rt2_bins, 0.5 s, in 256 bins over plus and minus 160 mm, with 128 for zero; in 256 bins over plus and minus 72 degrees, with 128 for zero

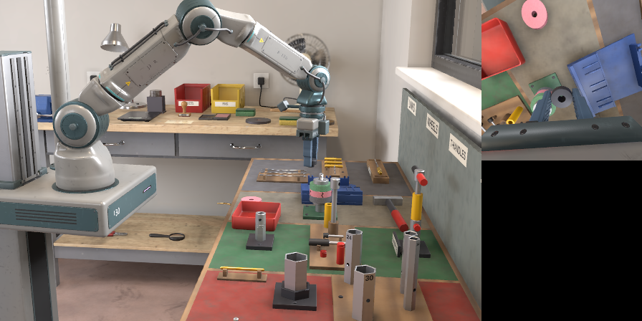R 604 249 135, 0 -1 -100, 23 97 -1, 35. Base. Camera 755 -1314 522, -21 95 -24, 98 22 0

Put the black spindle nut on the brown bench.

0 95 179 107 128 128 49 254 128 128 128
